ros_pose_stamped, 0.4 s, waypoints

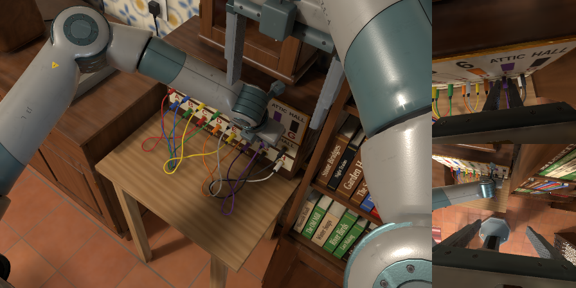R 529 -61 550, 0 0 -100, 6 -100 0, 128. L 750 48 145, 45 3 -89, 6 -100 0, 20. Base. Camera 183 -230 917, 48 38 -79, 64 -77 3
right_pose: {position: {x: 0.5293, y: -0.0613, z: 0.5495}, orientation: {x: 1.000, y: 0.028, z: 0.000, w: 0.002}}
right_gripper: {position: 0.1280}
left_pose: {position: {x: 0.7505, y: 0.0480, z: 0.1448}, orientation: {x: -0.972, y: -0.027, z: -0.232, w: 0.007}}
left_gripper: {position: 0.0201}
base: {forward: 0.0000, left: 0.0000, turn_left: 0.000}

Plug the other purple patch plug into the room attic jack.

left_pose: {position: {x: 0.6630, y: 0.0808, z: 0.2043}, orientation: {x: -0.972, y: -0.024, z: -0.232, w: 0.008}}
base: {forward: -0.0003, left: 0.0000, turn_left: 0.000}
